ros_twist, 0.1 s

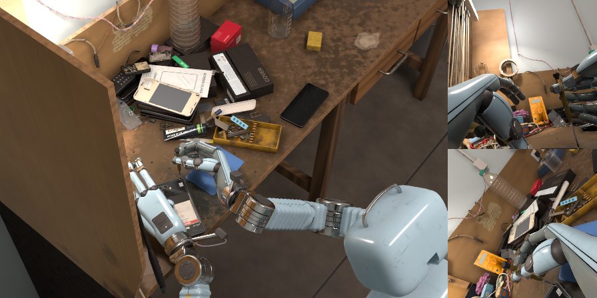R 777 -1 859, 81 58 -1, 56 -79 -26, 4, tips 17 76 127, 24 94 124, 7 100 128, -11 108 123, -28 111 106. L 791 80 822, 59 -55 -59, -73 -6 -68, 108, tips 15 -30 126, 25 -155 128, 6 -155 127, -9 -63 72, -21 -61 62. Camera 79 683 2145, 39 -47 -79, -77 -64 0

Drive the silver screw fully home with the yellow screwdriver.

right_twist: {linear: {x: 0.005, y: 0.001, z: 0.007}, angular: {x: 0.07, y: 0.02, z: 0.43}}
right_gripper: {position: 0.000}
right_thumb: {thumb_x: 0.000, thumb_y: 0.000, thumb_z: 0.000}
right_index: {index_x: 0.000, index_y: 0.000, index_z: 0.000}
right_middle: {middle_x: 0.000, middle_y: 0.000, middle_z: 0.000}
right_ring: {ring_x: 0.000, ring_y: 0.000, ring_z: 0.000}
right_little: {little_x: 0.000, little_y: 0.000, little_z: 0.000}
left_twist: {linear: {x: 0.000, y: 0.001, z: 0.000}, angular: {x: 0.00, y: 0.00, z: 0.00}}
left_gripper: {position: 0.108}
left_thumb: {thumb_x: 0.000, thumb_y: 0.000, thumb_z: 0.000}
left_index: {index_x: 0.000, index_y: 0.000, index_z: 0.000}
left_middle: {middle_x: 0.000, middle_y: 0.000, middle_z: 0.000}
left_ring: {ring_x: 0.000, ring_y: 0.000, ring_z: 0.000}
left_little: {little_x: 0.000, little_y: 0.000, little_z: 0.000}
